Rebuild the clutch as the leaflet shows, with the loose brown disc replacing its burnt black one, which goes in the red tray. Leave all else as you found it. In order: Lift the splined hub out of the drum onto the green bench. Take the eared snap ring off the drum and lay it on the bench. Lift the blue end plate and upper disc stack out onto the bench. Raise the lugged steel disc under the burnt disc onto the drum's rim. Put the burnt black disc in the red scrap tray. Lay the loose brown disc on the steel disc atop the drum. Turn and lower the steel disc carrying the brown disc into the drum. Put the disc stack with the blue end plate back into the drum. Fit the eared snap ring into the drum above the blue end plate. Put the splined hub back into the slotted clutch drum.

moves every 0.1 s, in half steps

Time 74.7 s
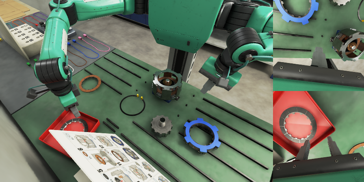C548 R431632346499600500446500584048e413571439 L558616352484598514426479564000e660565338

R506496623501506497500
R508496622501506497500
R508496622502504499500e469494603
R506496616502504499500
R505498601500504500500
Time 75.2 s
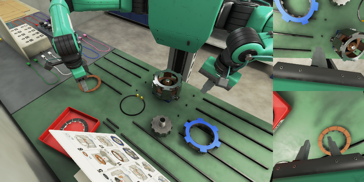C548 R432632379500600500450500586048e403570468 L558616352484598514426479564000e660565338

R504498576
R504498551502502499500
R502498529
hold
hold
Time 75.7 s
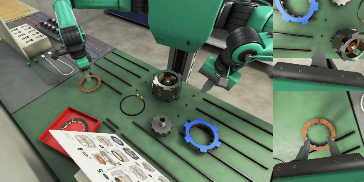C548 R433632392500600500451500587048e401571480 L558616352484598514426479564000e660565338

hold
hold
R501510502503500498500
R501522502504500495500
R503534501506498494500
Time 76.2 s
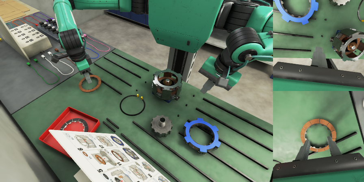C548 R433635392503600502451499587048e401572479 L558616352484598514426479564000e660565338

R504540502508498493500
R504536502
R504524502
R502510503e501496495
R501502502500500500513e501494495 Le497494499
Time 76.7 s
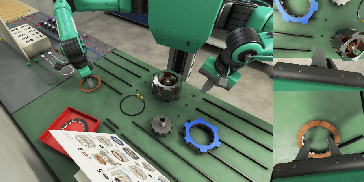C548 R433643392505600505450498587048e401574477 L558616352484598514426479564000e660565338

hold
R501498502
hold
R501496502
R501484502
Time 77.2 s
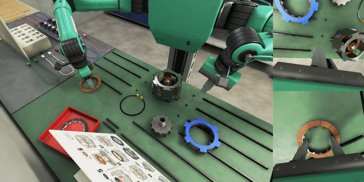C548 R434642392505600506450498587059e401574476 L558616352484598514426479564000e660564338

R501466502
R505448501
R515436498
R543446494499498503500
R574462488
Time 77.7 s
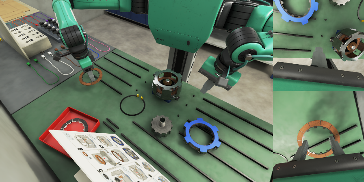C548 R440629391504600505450498586059e402570475 L558616352484598514426479564000e660564338

R598470483498496501500e513476437 L503500501
R617468479497496502500
R624468480495496503500
R625470481497494502500
R624470480497494502500e540470401
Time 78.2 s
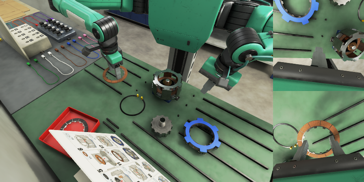C548 R473621385501600502446499584059e407563454 L558616352484598514426479564000e660564338

R626470479497496502500e548466399
R626476479497496502500e557470398
R626484479e566476398
R627490480497498499500e574482400
R625498481e581492403
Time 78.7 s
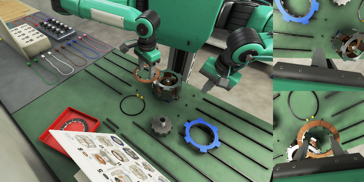C548 R509617379499600500444500583059e425555426 L558616351484598514426479564000e660564338

R615504483e580496415
R599506485e573498431
R568504491
R539502496
R516500500
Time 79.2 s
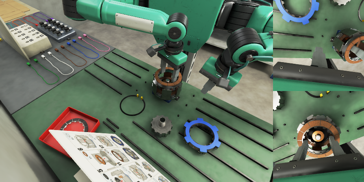C548 R529618375500600500444500583059e442554409 L558616351484598514426479564000e660564338

hold
hold
hold
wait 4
R497502502
R495506503
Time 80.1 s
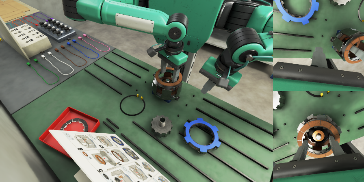C548 R529619375500600500444500583059e443554409 L558616351484598514426479564000e660564338

R495508503
R498510504
R499510503
R499508503
R499504503
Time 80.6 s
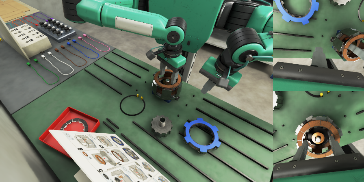C548 R529621375500600500444500583058e442556409 L558616351484598514426479564000e660564338

hold
hold
R499500503500500500490
R499500503500500500490
hold
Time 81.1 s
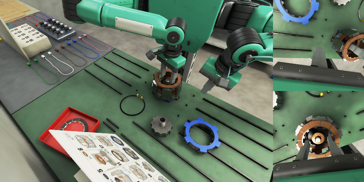C548 R528622375500600500444500583049e442556409 L558616351484598514426479564000e660564338

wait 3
R498492504
R496480505
R492476509500498500500 L493498508
R487480514496494498500 L480498518
R479484519494490494500 L462498533
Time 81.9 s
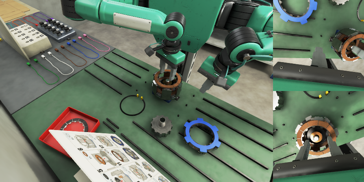C548 R527618377501600499442502581049e440554411 L557616353484598514426479564000e658563337

R466488529491484492500 L443498549
R454492540486478487460 L441498550
R445492550485474486460 L456498539
R452490546486478487460e430520579 L475498526
R468494532491484492473e454510561
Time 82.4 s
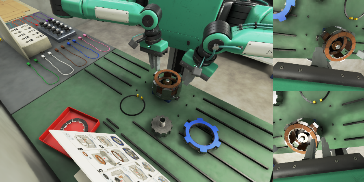C548 R515615387513598488428518567007e422558429 L544616363484598514426479564000e642560331

R485496518495490496500e475512533
Re490510510
hold
hold
R499498503
hold
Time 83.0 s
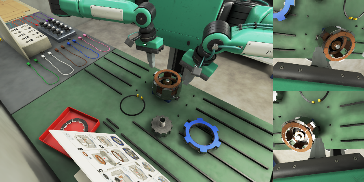C548 R513615389516598487426521564000e419560433 L544616363484598514426479564000e642560331

L499498503
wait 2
R501514502 L499514503
R501532502 L499530503
R501538502 L501538502e496510498
R501534502 L501534502e496508498
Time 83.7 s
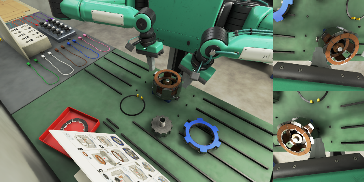C548 R513621389516598487426521564000e418563432 L544622363484598514426479564000e642562330

R504518500 L497518506e491508496
R506504499 L494506510
R507500496 L493500508
R507498496 L492498507
R507498496 L492498507
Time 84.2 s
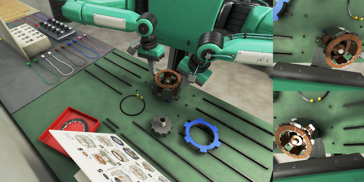C548 R514623388516598487426520564000e420564430 L543624365484598514426479564000e640562329

R507498496 L492496509
R507494496 L490494510
R505492497 L490490510
R504488500 L490486510
R504486500496502498500 L489484509502502503500
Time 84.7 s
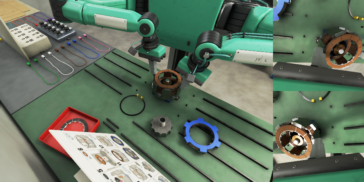C548 R515623387515598488425519564000e421564429 L543624365486598513426481564000e638562329

R512488505496514498500 L484484504502514503500
R518494508496528498500 L478488501502528503500
R523496508496534498500e515488482 L476494498502532503500
R524496505496534498500e520482482 L477498497502534503500
R525496504498534497500 L479498496504534502500
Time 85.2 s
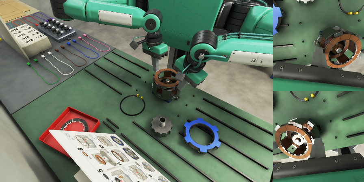C548 R518622390510598484443519580000e424560426 L539623362489598515443481580000e634562327

R525496507498534497500 L478498499504534502500
R524496505495534496500 L478498499502534503500
R521496504495532496500 L479498500502532503500e478502494
R514496501496520498500 L487498505504520502500
hold
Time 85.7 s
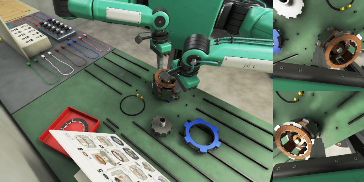C548 R522622392506598482467519592000e429557421 L535623359494598519467480592000e628563326

R504496495496502498500
hold
hold
R502504496 L498504508
R502510496 L498512508
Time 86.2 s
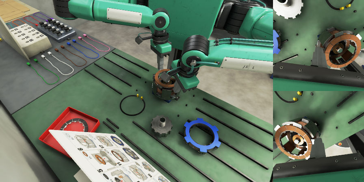C548 R523623393506598482467519593000e429557421 L535624360494598519468480592000e628563326

R502516496 L498518508
R502520496 L498522508
R502528496 L499530510
R501534495 L499536510
R501530495 L498530508
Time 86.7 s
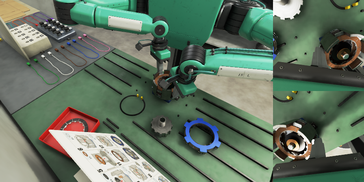C548 R523631392507598482467519593000e429562419 L535632359493598519468480592000e628567325

R502518496 L498520508
R502506496 L499510510
R502500496
hold
hold
R500496500 L501496502
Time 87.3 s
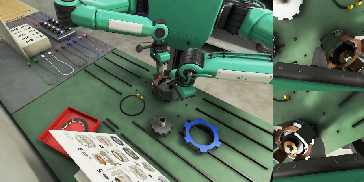C548 R523633393507598482467520592000e429564419 L535634359493598519468480592000e627569325

R497496506 L502496496
R495496512 L505498493
R497494515 L506494490
R499482510e495486507 L503482494
R499466503e496474509 L502468499
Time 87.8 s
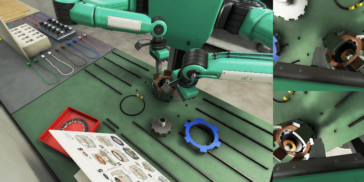C548 R522630395507598480468521592000e428563420 L536631357493598520468479592000e630568326

R501440497e498462513 L502450499
R504420486500498500500e502454512 L505438493
R511430459500492500500 L514454480500494500500
R518454430500482500500 L525480467500488500500
R525478398500476500500 L539500443500482500500e552504514
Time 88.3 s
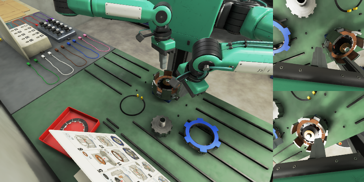C548 R525614383509598481459521589000e430554420 L540621351492598519462479590000e635564327

R529494377500474500500 L551510420500476500500e569508520
R532500371500472500500 L563516404500472500500
R532502371498470501500 L571516398500470500500
R532508374497466499500 L571516395497468499500
R528520380497466499500 L568518397497468499500e551514524
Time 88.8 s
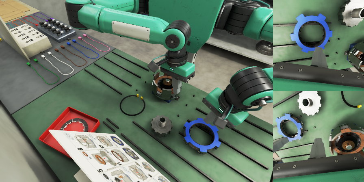C548 R534615347514598485435520573000e445561406 L558626323487598516438479576000e655569335

R521544400497474499500 L561516405500472500500e533508518
R516562424497482499500 L554512416500476500500
R509556456498488501500 L538508441497482499500
R503538482498494501500 L522504467497490499500
R501520497 L509498488
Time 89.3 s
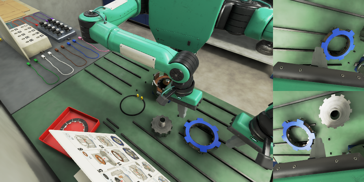C548 R537628331516598487426520564000e456571398 L570630305484598514426479564000e662571339

L502496499500498500500
hold
hold
R500512500 L498512504
R502526499 L496528505
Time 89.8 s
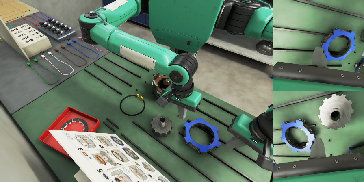C548 R537630331516598487426521564000e456572397 L570632305484598514426479564000e662572339

R502544499500498500500 L498546504499500498500
R500556500 L499558503
R499550503 L499550503
R501532502 L499534503e490504494
R504514500 L495516507
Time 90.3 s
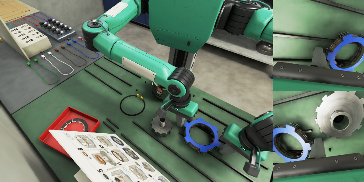C548 R538642330516598487425520563000e457579397 L569644305485598514426480564000e661575338

R508504498 L492502509
R509498495 L490496510
R509498495 L490496510
R509498495 L490498510
R510496494 L488496511
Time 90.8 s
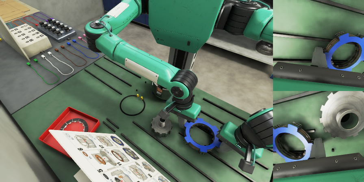C548 R539643329515598487425519564000e459579395 L567644307485598513425480564000e660575337

R510488494 L490488510
R509474495 L490474510
R510450497 L489450513
R509430500495500496500 L488430516
R508420507495502496500 L486422520502504503500
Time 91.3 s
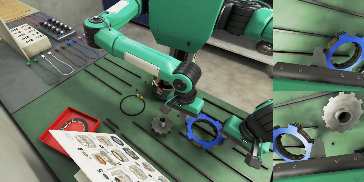C548 R539633329514598488426519564000e460575395 L567634307486598512425481564000e660573338

R504420516495504496500 L481420527502506503500
R499428531495508496500 L473430541502510503500e488476495
R494442550496512498500 L463442556502514503500e482476492
R488460571495516496500e457468529 L454462572504518502500e473486485
R482476586495520496500 L446480586504522502500e468488484
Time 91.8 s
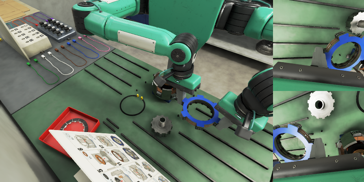C548 R535619344512598486433519572000e451564401 L560620318488598514433482572000e658567336

R479488593498524497500 L442492595504524502500
R481496596498524497500 L441500598504526502500
R481498596495524496500 L441504598504526502500
R480500594495524496500 L441504598505526504500
R480500594496524498500 L440502601505526504500e436490477
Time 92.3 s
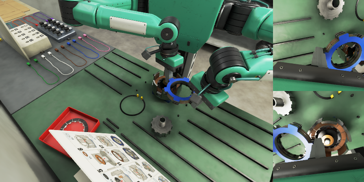C548 R528620372509598483451519585000e437560412 L546621341491598516451481585000e646565331

R481500592496524498500 L442504600504524502500
R482500582496522498500 L447504592504522502500
R485500566496518498500 L453502580504520502500
R490498543495514499500 L467500560504514502500
R497496523495508499500 L480498541504508502500
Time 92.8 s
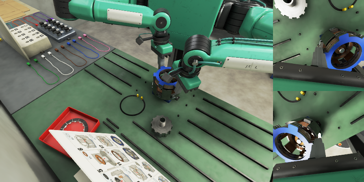C548 R523622391506598482467519592000e430557419 L535623358494598517467482593000e629563326

R501494506 L490498527
hold
hold
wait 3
R502496492 L496498514
R502502492 L496504514
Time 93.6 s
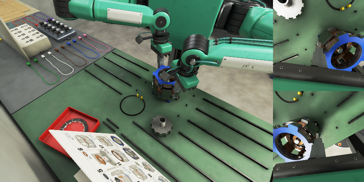C548 R523622392506598482467519593000e429557420 L535623359494598518468481593000e628563326

R504506491 L497510515
R504512491 L497514515
R504516491 L496518514
R504518491e499510498 L496522514
R504520491 L496524514
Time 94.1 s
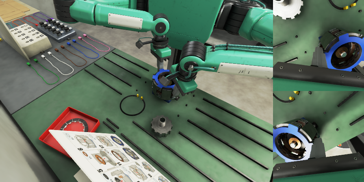C548 R523628392506598482467519593000e429560419 L535629360494598518468481593000e627566325

R504516491 L496518514e496508498
R505510493 L496512514
R505502493 L496504514
hold
hold
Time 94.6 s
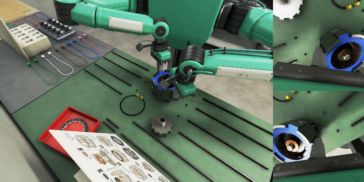C548 R523631392506598482467519593000e430562418 L535632360494598518468481593000e627567325

R500494500 L499496505
R497494506 L501496497
R495494512496500498500 L504496491
R496492516 L505494488
R497484511 L503482494
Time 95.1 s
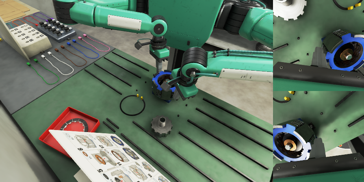C548 R522630395507598480468521592000e428562420 L536631357493598519468480592000e629568326

R498470504 L501466497
R496454498 L497450495
R492444493500498500500 L491444489500502500500
R487456489501494502500 L486460483497510499500
R480478481505486504500 L481482474492520498500e473484497
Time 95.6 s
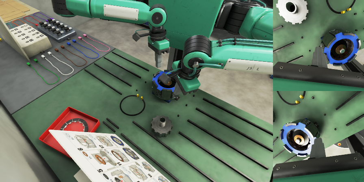C548 R520619393507598481464520591000e426556424 L533620354494598518473481594000e628563326

R467492462507478505500 L467498450486532499500e456486495
R451496447510470506540 L451504427483542498540
R440500435512464509540 L442508415480546498540
R439502433512462509538 L443508417481546499540
R452504449511466507500 L460504438484536500527
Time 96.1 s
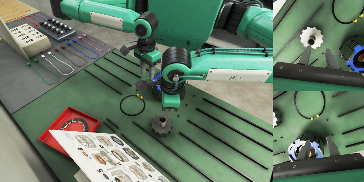C548 R505619376504600494437507577044e423560427 L520622333500600504512496599046e614562324

R467508466508472507500e505506493 L475502461488522500500e472496500
R471520468506478506500e506512490 L490500483
R471530466505484504500e501518493
R476530474504490502500e502520492 L499498503498500501500
R486524483501494502500
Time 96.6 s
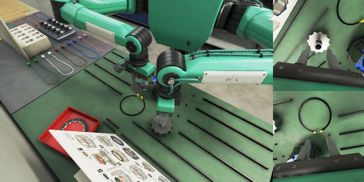C548 R498625367501600500425500566044e424563425 L518623329500600500518500598046e610561324

R494512494
hold
L501498502
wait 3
R501498502
hold
hold
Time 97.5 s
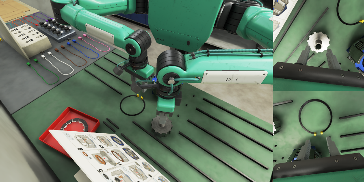C548 R497626367500600500424500565044e424564424 L518623329500600500518500598046e611561324

R501512502500498500500
R501530502
R500548500
R500556500
R501548502
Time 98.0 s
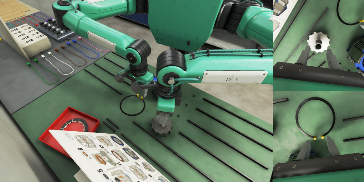C548 R497636366500600500424500565044e424570423 L518623329500600500518500598046e611561324

R501534502500498500460
R501516502498498501460
R501504502498500501460
hold
R499498503
